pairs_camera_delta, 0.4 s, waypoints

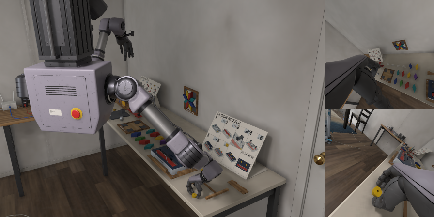R 168 452 1506, 1 93 36, -63 -27 73, 33, tips 15 23 124, 23 72 125, 5 71 125, -11 40 66, -27 38 59. L -210 -310 1719, 2 94 35, -19 34 -92, 96, tips 15 12 123, 26 -105 124, 5 -106 125, -16 -106 122, -40 -102 103. Base. Camera 967, -2 -94 -35

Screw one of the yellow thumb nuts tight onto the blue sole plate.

R: position x=+0 y=+4 z=+2 rotation rx=+0.0 ry=+0.1 rz=-0.2 grip=+3 thumb thumb_x=+0 thumb_y=-2 thumb_z=+0 index index_x=+0 index_y=+1 index_z=+0 middle middle_x=+0 middle_y=+1 middle_z=+0 ring ring_x=+0 ring_y=+1 ring_z=+0 little little_x=+0 little_y=+0 little_z=+1 | L: position x=+0 y=+0 z=+0
